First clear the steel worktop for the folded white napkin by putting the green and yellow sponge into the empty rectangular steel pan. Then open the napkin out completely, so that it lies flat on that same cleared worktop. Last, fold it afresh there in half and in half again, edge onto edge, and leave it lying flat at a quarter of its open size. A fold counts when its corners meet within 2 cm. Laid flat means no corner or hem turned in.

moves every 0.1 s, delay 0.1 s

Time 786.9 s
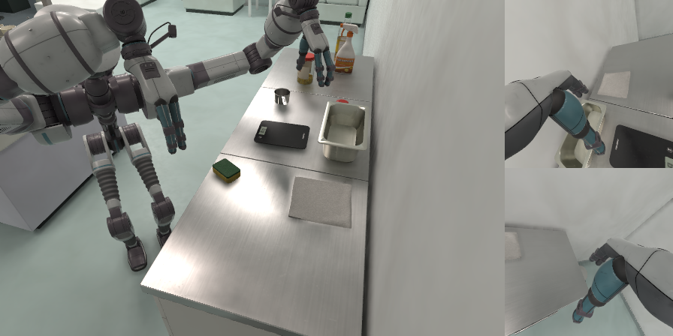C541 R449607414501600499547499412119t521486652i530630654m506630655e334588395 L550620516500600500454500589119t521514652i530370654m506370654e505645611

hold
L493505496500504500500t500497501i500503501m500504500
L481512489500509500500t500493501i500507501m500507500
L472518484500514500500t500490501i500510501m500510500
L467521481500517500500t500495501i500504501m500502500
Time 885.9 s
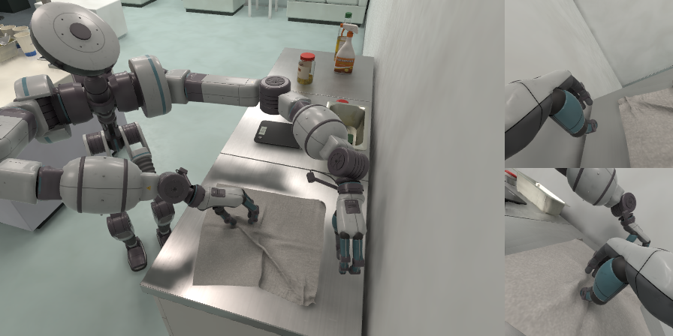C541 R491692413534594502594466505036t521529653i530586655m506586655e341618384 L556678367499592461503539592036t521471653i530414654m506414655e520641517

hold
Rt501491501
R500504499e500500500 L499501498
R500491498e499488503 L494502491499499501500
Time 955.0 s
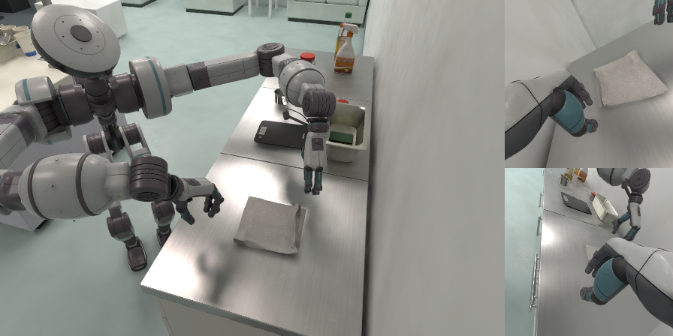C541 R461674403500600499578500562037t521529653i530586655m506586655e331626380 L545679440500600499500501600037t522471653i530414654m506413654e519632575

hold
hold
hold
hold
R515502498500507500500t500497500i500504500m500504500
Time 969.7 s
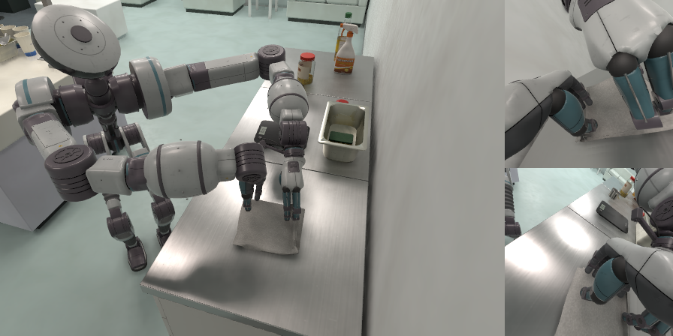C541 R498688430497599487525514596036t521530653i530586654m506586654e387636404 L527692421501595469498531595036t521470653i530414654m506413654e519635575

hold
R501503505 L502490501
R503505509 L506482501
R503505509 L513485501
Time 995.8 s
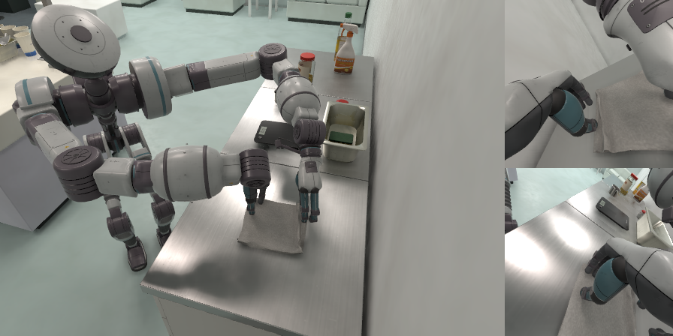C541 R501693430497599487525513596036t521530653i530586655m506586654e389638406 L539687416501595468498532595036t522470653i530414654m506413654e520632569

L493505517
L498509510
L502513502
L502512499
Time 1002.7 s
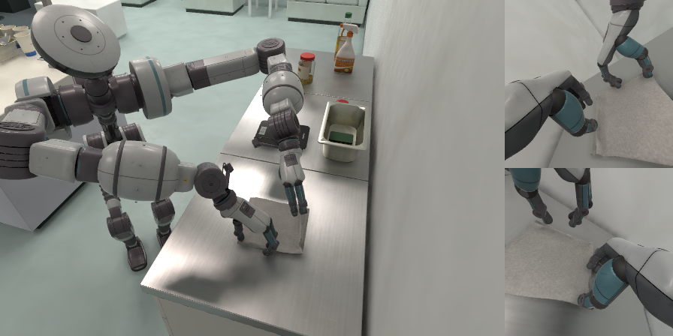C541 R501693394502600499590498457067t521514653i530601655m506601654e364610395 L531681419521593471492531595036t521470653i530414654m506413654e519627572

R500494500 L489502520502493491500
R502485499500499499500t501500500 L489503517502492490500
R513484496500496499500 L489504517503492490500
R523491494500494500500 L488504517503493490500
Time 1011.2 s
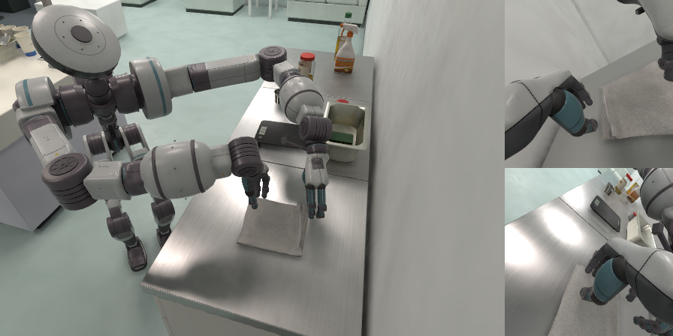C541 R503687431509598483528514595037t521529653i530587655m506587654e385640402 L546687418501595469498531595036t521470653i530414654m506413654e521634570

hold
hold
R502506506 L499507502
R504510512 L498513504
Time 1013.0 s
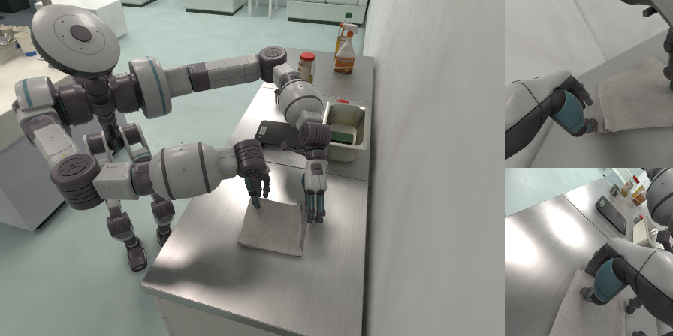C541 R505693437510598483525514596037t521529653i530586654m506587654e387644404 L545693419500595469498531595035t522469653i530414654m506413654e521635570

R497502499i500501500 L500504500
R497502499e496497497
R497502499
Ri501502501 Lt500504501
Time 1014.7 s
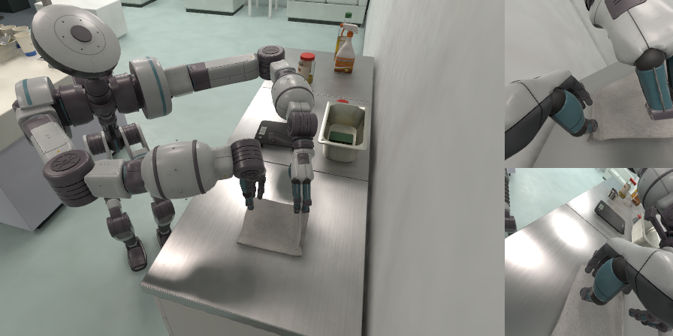C541 R499685427502599485525514596037t521529653i530587654m506587654e385639403 L533684423501595468498532595037t521471653i530414654m506413654e519637578

R497498490 L488497504
hold
hold
R500500500
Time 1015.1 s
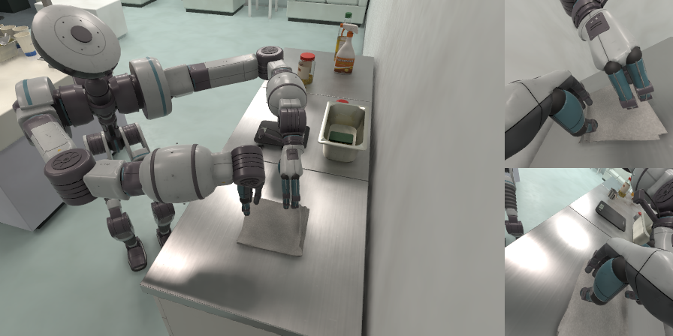C541 R497684422497599487526514596037t521529653i530587654m506587654e386638403 L526683425501595469498531595037t521471653i530414654m506413654e518638581

R500497500t500497500i500503500m500503500 L500497500t500502500i500498500m500498500
R500485500t500494500i500506500m500506500 L500484500t500505500i500494500m500495500
R499470500t500491500i499509500m500509500 L500469501t500509500i500491500m500491500
R494459497t500489500i499511500m500510500e497476501 L499458506t500511500i500489500m500489500
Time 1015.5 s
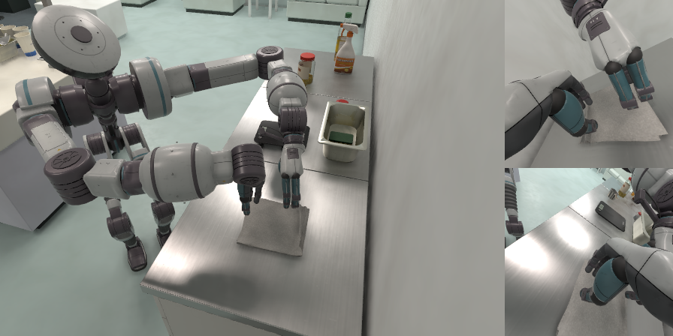C541 R497682422497599486526514596043t521527653i530589654m506590654e386637404 L526681425500595469498531595040t521472653i530412654m506411654e518638581

R487456492t500488500i500511500m500511500e492467498 L497455514t500511500i500489500m500489500
R477461485t500488500i500511500m500511500 L496459526t500511500i500489500m500489500
R468470479t500488500i500511500m500511500 L495467536t500511500i500489500m500489500
R463477476t500489500i500511500m500511500 L494472541t500512500i500489500m500489500
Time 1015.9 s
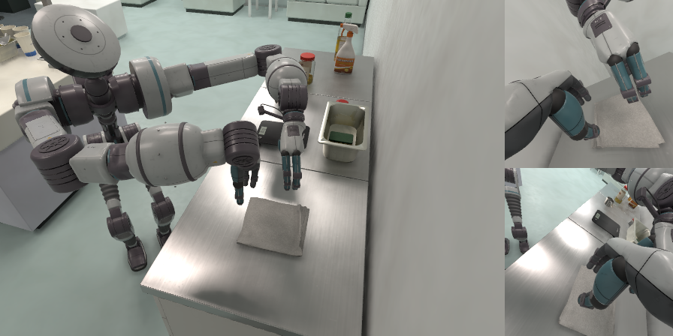C541 R491664419497599486526514596069t521513653i530603654m506603654e382626402 L526662432501595468498532595067t521485654i530398654m506398654e517637585

R462478475t500489500i500511500m500511500 L495474542t500512500i500489500m500489500
R462478475t500489500i500511500m500511500e465479484 L495474543t500512500i500489500m500489500e494514514
R464480477t500489500i500511500m500511500e466478487 L494476541t500511500i500489500m500489500e491520520
R470482481t501489500i500507501m500511500e474487490 L495480534t500511499i500491500m500489500
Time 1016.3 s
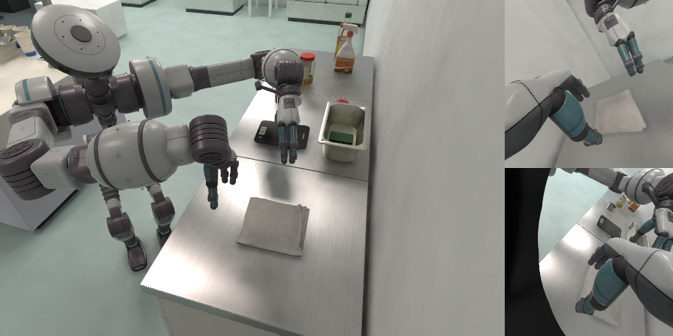C541 R475655408497599486526514596098t521499653i530617654m506617655e366621393 L523651449501595469498531595096t521500654i530384655m506384654e512647597

R478489486t501491499i500504501m500510500e482498492 L497487526t501510498i500491499m500489500
R489493491i500505499e491496497 L499492512i500494499m500493500
L500499504e500502500
Lt500501500
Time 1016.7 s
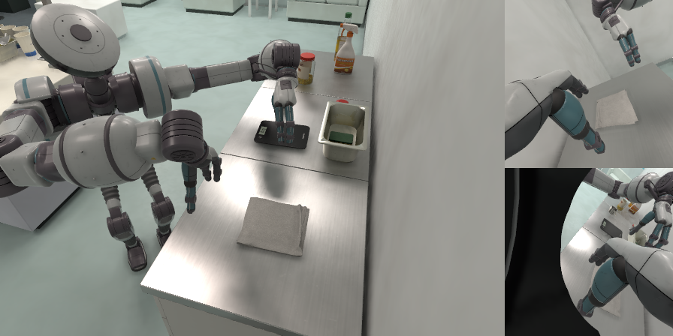C541 R465648402497599486526514596119t522487652i530626655m506630655e357617390 L522644461501595468498532595119t521513652i530371654m506371655e509653602

hold
hold
hold
hold
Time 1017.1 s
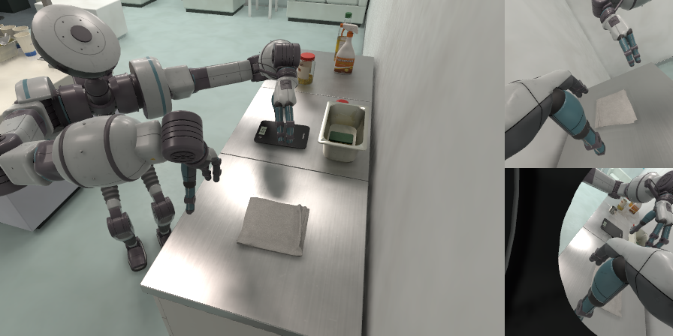C541 R465649402497599486526514596119t522487652i530629654m506630655e357617390 L522644461501595469498531595119t521514652i530370653m506370654e509653602

L500500499
hold
hold
hold
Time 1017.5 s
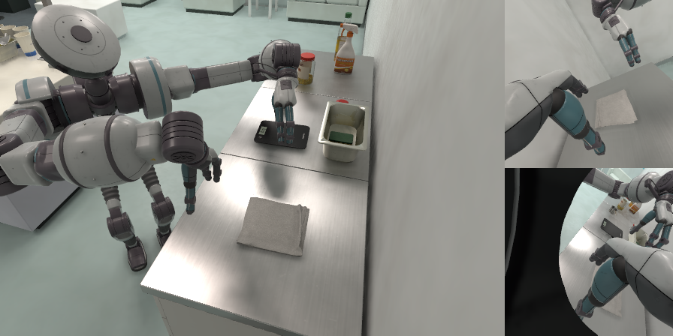C541 R465649402497599486526514596119t522486652i530629654m506630655e357617390 L522644461501595469498531595119t521514652i530370653m506370654e510653602

hold
hold
hold
hold
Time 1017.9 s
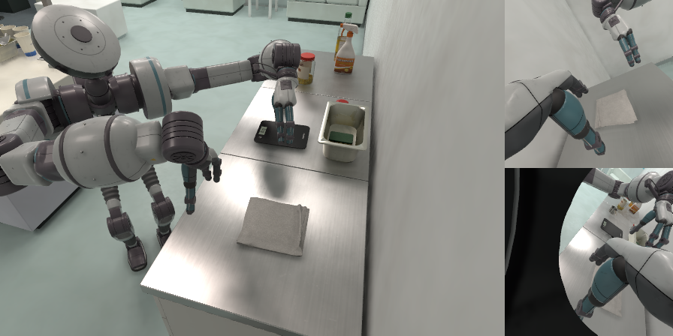C541 R465649402497599486526514596119t522486652i530629654m506630655e357617390 L522644461501595469498531595119t521514652i530370653m506370654e510653602

hold
hold
hold
hold
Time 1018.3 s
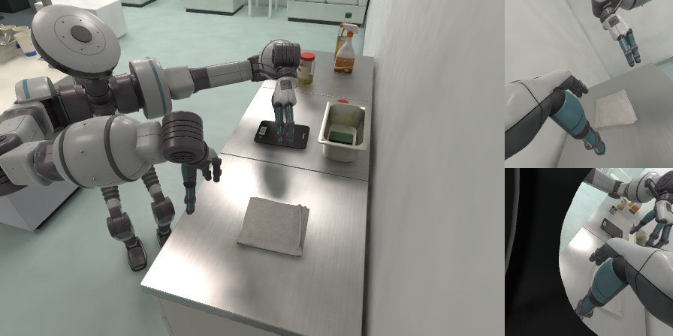C541 R465649402497599486526514596119t522486652i530629654m506630655e357617390 L522644461501595469498531595119t521514652i530370653m506370654e510653602

done
